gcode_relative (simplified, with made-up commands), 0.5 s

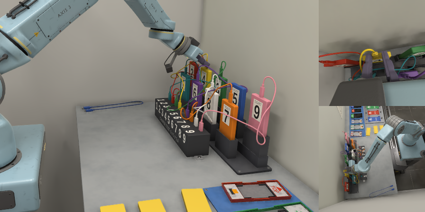R 723 325 1006, 81 0 -59, -1 -100 -1, 21. Base. Camera 254 -732 1212, 27 91 -31, 96 -27 3

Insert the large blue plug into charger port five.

G91 G1 X-60.5 Y0.5 Z33.1 A-0.2 B8.2 C0.2 S21.2
